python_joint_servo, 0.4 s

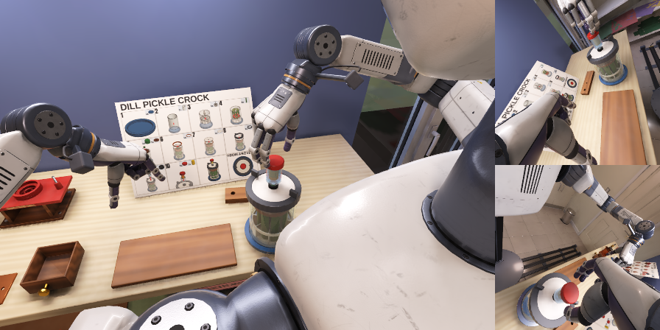R joints 91 37 -73 112 115 -74 -33, 409 -25 276, 6 0 -100, -31 95 -2, 56, tips 15 11 124, 24 82 125, 6 82 125, -10 40 66, -21 39 59. L joints 72 70 -60 109 107 -71 -31, 486 265 217, 0 0 -100, -39 92 0, 69, tips 15 12 123, 15 -101 125, 7 -43 74, -10 -40 66, -22 -39 59. Torso joints 749. Base. Camera 2 203 621, 72 -29 -63, -39 -92 -2
right.servo_j([1.596, 0.645, -1.276, 1.955, 1.999, -1.285, -0.572])
right.gripper.move(0.056)
right.move_thumb(0.015, 0.011, 0.124)
right.move_index(0.024, 0.082, 0.125)
right.move_middle(0.006, 0.082, 0.125)
right.move_ring(-0.010, 0.040, 0.066)
right.move_little(-0.021, 0.039, 0.059)
left.servo_j([1.249, 1.222, -1.051, 1.900, 1.862, -1.246, -0.540])
left.gripper.move(0.069)
left.move_thumb(0.015, 0.012, 0.123)
left.move_index(0.015, -0.101, 0.125)
left.move_middle(0.007, -0.043, 0.074)
left.move_ring(-0.010, -0.040, 0.066)
left.move_little(-0.022, -0.039, 0.059)
torso.move(0.749)
base.move(0.000, 0.000, 0.000)

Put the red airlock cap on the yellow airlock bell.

right.servo_j([1.605, 0.888, -1.254, 2.042, 1.994, -1.266, -0.467])
right.move_middle(0.006, 0.083, 0.125)
right.move_little(-0.021, 0.039, 0.060)
left.servo_j([1.250, 1.222, -1.052, 1.902, 1.860, -1.246, -0.537])
left.gripper.move(0.070)
left.move_thumb(0.015, 0.011, 0.123)
left.move_index(0.016, -0.105, 0.124)
left.move_middle(0.007, -0.044, 0.073)
left.move_little(-0.021, -0.039, 0.059)
